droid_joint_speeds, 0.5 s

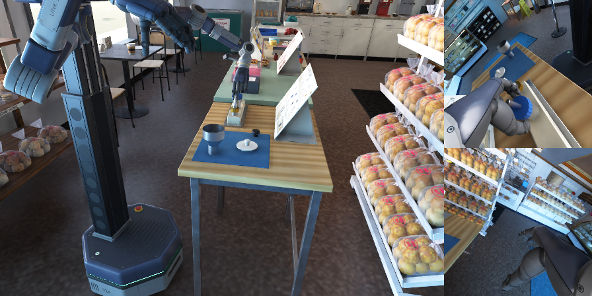R joints 66 77 -33 94 76 -97 12, 493 -359 1322, 17 21 -96, 98 8 19, 96, tips 15 -12 123, 21 106 124, 4 106 125, -13 107 122, -28 104 102. L joints 67 82 -123 47 -36 77 59, 425 460 940, -1 0 -100, -10 100 0, 62, tips 15 -8 124, 23 -85 125, 6 -86 125, -10 -40 65, -22 -39 59. Torso joints 709. Base. Camera 849 -998 1460, -28 83 -48, 94 34 2

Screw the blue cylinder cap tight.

[0.00, 0.00, 0.00, 0.00, 0.00, 0.00, 0.00, 0.00, 0.000, 0.000, 0.000, 0.000, 0.000, 0.000, 0.000, 0.000, 0.000, 0.000, 0.000, 0.000, 0.000, 0.000, 0.000, 0.01, 0.00, 0.00, 0.02, 0.00, -0.01, 0.00, 0.35, 0.000, 0.000, 0.000, 0.000, 0.000, 0.000, 0.000, 0.000, 0.000, 0.000, 0.000, 0.000, 0.000, 0.000, 0.000, 0.000, 0.000, 0.000, 0.000]
